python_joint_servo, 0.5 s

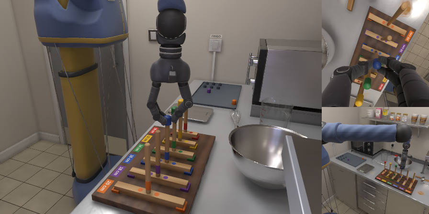R joints 112 74 -129 88 -73 6 -91, 656 -739 203, -1 0 -100, -97 -25 1, 9, tips 0 -16 175, 15 16 177, -15 15 177. Torso joints 916. Base. Camera 809 -1371 498, -25 89 -38, 96 27 0
arm.servo_j([1.958, 1.287, -2.259, 1.539, -1.267, 0.112, -1.593])
arm.gripper.move(0.009)
arm.move_thumb(0.000, -0.016, 0.175)
arm.move_index(0.015, 0.016, 0.177)
arm.move_middle(-0.015, 0.015, 0.177)
torso.move(0.916)
base.move(0.000, 0.000, 0.000)

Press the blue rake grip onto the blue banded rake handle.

arm.servo_j([1.961, 1.292, -2.255, 1.543, -1.274, 0.111, -1.594])
arm.gripper.move(0.000)
arm.move_thumb(0.000, 0.014, 0.159)
arm.move_index(0.015, -0.008, 0.167)
arm.move_middle(-0.015, -0.008, 0.167)
torso.move(0.915)
